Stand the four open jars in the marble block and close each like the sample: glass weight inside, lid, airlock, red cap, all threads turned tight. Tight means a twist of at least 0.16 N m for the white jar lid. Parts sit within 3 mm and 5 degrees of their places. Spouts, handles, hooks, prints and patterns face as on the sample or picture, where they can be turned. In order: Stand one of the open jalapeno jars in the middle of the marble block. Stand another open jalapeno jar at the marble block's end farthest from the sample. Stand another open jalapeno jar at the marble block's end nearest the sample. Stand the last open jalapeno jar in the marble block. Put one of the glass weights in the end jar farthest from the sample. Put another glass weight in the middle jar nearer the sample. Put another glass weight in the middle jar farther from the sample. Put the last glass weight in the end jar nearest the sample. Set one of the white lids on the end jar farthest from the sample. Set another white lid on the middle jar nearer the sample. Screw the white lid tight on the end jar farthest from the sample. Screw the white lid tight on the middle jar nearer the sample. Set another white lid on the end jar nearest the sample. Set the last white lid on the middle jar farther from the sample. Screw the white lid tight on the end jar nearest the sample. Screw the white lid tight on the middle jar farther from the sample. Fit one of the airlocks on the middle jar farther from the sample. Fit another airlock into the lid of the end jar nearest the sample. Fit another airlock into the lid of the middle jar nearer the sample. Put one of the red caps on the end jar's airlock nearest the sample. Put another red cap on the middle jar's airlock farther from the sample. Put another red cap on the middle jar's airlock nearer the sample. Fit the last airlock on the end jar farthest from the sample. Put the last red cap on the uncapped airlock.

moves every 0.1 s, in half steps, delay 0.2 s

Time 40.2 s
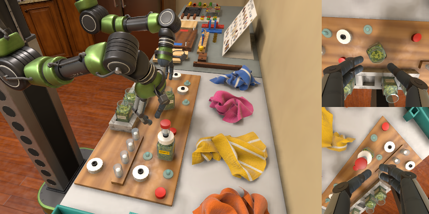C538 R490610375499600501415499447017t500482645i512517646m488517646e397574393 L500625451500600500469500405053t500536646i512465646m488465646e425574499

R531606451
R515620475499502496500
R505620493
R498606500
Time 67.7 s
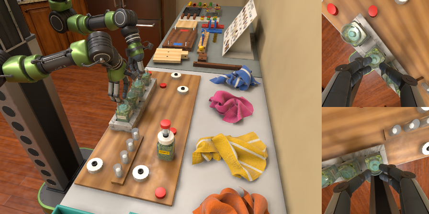C538 R456624421498600495458495409025t500478645i512520647m488520646e364580403 L471624467497600504552505415025t500522646i512480647m488480647e386579514

R455536376504506499500 L613536527499478496500
R452546373502506498500 L620548529499478496500
R452550373502506498500 L622554531499478496500
R452552373500506498500 L622556531497478496500
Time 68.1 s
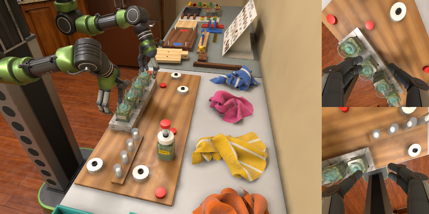C538 R451625406498600498456497410058t500462645i512537647m488537646e359579404 L484625470497600503560504420058t500538646i512463647m488463647e394580510

R453554375502506500500 L618556530497478496500
R454554381 L614556528497478496500
R461554394500504500500 L599552525499480496500
R468552412500504500500 L582548521499484496500
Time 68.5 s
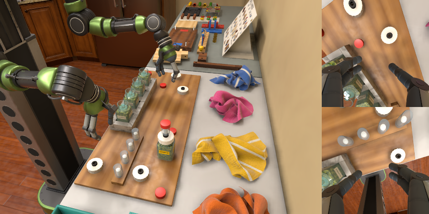C538 R443634383500600500453499412060t500461645i512538646m488538646e359579408 L507635475498600501570502429060t500539646i512462647m488462647e413578506

R478544439 L554540514500488498500
R485536464 L532530508
R491522484 L515518505
hold
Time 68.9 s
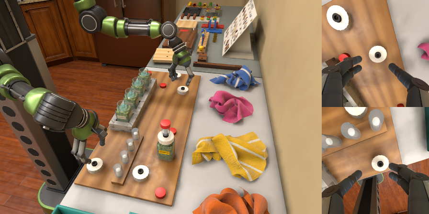C538 R438642370500600501451500413060t500461645i512538646m488538646e362579408 L519643478499600500576501435060t500539646i512462647m488462647e422576505

L500500502500500498500
hold
hold
R498516502500500498500 L498516500
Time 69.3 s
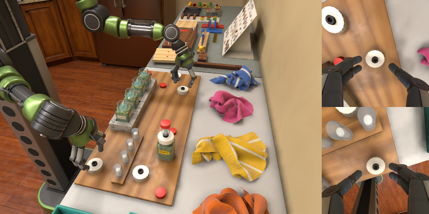C538 R437645368500600500451500413060t500461645i512538646m488538646e362579407 L522645479499600500577501436060t500539646i512462647m488462647e424575505

R498532500 L498532500
R498546500 L498546500
R498548500t500504500i500496500m500496500 L498546500500500498500t500496500i500504500m500504500
R498540500t500505500i500495500m500495500 L498538500t500495500i500505500m500505500
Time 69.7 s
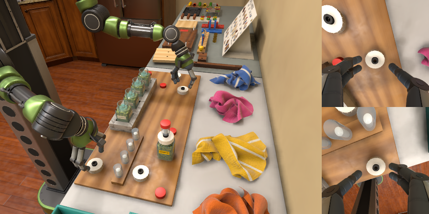C538 R437647368500600500451500413060t500461645i512538646m488538646e362579407 L521647479500600500577500436060t500539646i512462647m488462647e424575505

R498528500t500505500i500495500 L498528500t500495500i500505500m500505500
R498516500t500505500i500495500m500495500 Lt500495500i500505500m500505500
Rt500505500i500495500m500495500 L498506500t500495500i500505500m500505500
Rt500500501i500495500m500500501 Lt500498500i500505500m500505500
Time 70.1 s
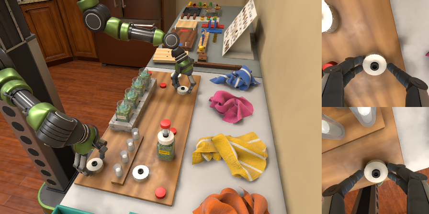C538 R437654368500600500451500413051t500466645i512534647m488534646e363579406 L522654478500600500577500436051t500534646i512466647m488466647e426574504

Rt500501500i500499500m500499500 Lt500496499i500502499m500502499
Rt500507498i500496499m500495499 Lt500490498i500506499m500506499
Rt500514496i500492498m500490498 Lt500484496i500510498m500510498
Rt500517496i500489498m500488498 Lt500484496i500512498m500512498
